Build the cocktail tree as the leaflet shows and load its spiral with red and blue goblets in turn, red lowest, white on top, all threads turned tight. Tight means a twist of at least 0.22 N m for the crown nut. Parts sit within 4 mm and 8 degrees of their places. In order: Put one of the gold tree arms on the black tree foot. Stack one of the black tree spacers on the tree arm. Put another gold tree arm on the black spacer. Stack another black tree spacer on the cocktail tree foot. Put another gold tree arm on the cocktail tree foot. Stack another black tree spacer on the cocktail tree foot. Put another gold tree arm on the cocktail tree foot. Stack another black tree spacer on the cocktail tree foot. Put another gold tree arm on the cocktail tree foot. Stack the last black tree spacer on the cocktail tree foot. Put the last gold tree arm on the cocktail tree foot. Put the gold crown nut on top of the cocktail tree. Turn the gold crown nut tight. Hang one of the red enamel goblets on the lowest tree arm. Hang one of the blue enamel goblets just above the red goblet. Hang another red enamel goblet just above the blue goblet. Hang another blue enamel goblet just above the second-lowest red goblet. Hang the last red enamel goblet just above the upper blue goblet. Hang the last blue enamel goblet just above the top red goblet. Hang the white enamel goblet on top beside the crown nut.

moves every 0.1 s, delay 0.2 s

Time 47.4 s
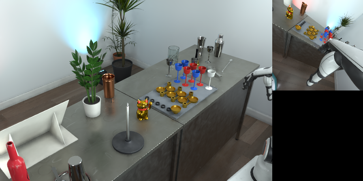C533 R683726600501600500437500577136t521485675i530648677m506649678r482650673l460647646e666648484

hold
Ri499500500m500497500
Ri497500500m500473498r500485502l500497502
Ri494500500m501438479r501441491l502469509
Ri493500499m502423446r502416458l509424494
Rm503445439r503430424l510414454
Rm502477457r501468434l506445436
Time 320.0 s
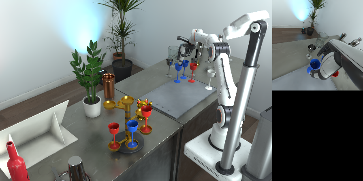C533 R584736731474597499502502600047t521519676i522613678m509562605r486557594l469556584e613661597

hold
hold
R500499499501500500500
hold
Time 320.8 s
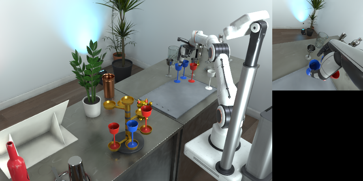C533 R584737732474597500503500600047t521519676i522613678m509562605r486557594l469556584e613661597

R500513497
R500512498
R500509499t501506500i500495500
R500508499
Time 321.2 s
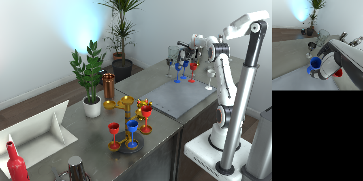C533 R584744731474597501503500600047t521519676i522613678m509562605r486557594l469556584e613661597

R500505498t500505500i500495500
Rt500504500i500496500
Rt500504500i500496500
Rt500504500i500496500
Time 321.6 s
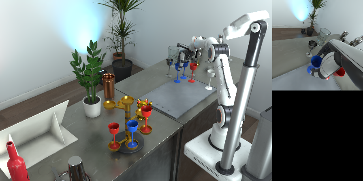C533 R584747731474597501503500600039t522525676i522608678m509562605r486557594l469556584e613662598

Rt500504500i500496500
Rt500504500i500496500
Rt500504500i500496500
Rt500499500i500496500
R500499499t500502500i500498500
Rt500506499i500495499m500500498r500500498l501500498
Rt500511498i500492498m500500495r500500496l501501496
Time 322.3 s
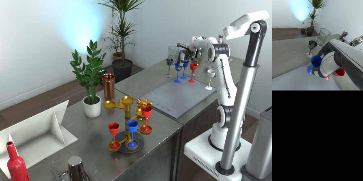C533 R584747731474597501503500600031t521529677i522602678m509562605r486557594l469556584e613662597

R499498497t501510498r500500496
R498498497t501510498i501491498m500500495r500500496l501501496
Rm500500496r500500496l501501497
Ri501490499m500500496r500500496l501501497
Rm500500496r500501496l500501497
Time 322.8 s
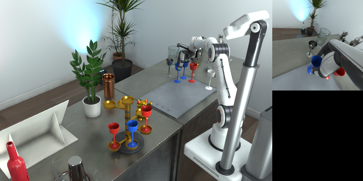C533 R583747731474597501503500600028t521532676i521602678m509562600r486557589l470557580e613662597

Rm500500496r499501496l500500497
R500491498m500500496r499501496l500501497
R499482496m500500496r499501496l500501497
R496477485
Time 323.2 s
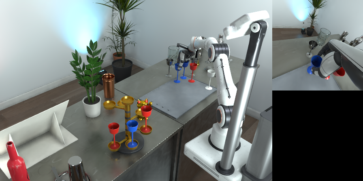C533 R583747731474597501503500600028t521532676i521602678m509562594r486558584l470558576e613662597

R492478471m500501497r500502498l500501498
R486478459
R483478451
R480478445t500509499m500501500r500502499
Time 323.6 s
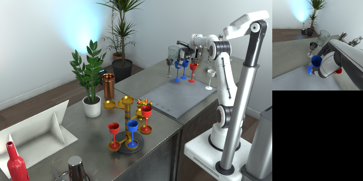C533 R580738723474596502503499600029t521532676i521602678m509563590r486559580l469559572e613651587

R479478443
R478478442
R478479443
R477480443
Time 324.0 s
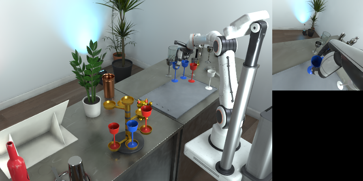C533 R573730703474596503503498600030t521531676i521601678m509564589r486561579l469560572e612640570

R476481442
R476481442
R476480443
R475481443498499499500
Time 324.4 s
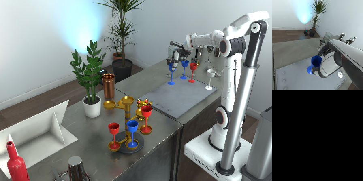C533 R563722678474596503503498600030t521531676i521601678m509564589r486561579l469560572e613632549

R474482444
R473482444
R473482443
R474483444
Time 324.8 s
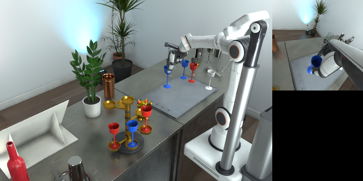C533 R551713651474597503503498600030t521531676i521601678m509564589r486561579l469560572e621629526

R473484444
R472485445
R470485445
R470486445
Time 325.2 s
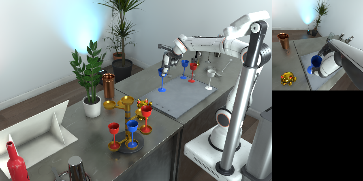C533 R541706629474597503504497600030t521531676i521601678m509564589r486561579l469560572e629630518

R470486445
R469488445
R468490446498499499500
R468493447
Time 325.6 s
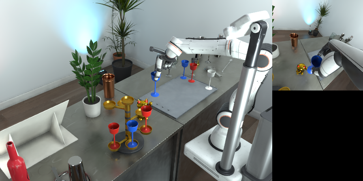C533 R528700605474596504504497600030t521531676i521601678m509564589r486561579l469560572e637631519

R468497449
R472503456
R477509464
R484514475
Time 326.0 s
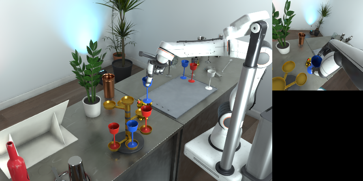C533 R512697580474597504504497600030t521531676i521601678m509564589r486561579l469560572e633630527

R491516487
R497512495
hold
hold
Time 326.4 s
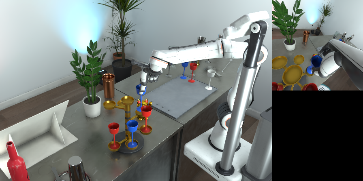C533 R506703570475597502503498600030t521531676i521601678m509564589r486561579l469560572e628630528

hold
hold
hold
R501499501
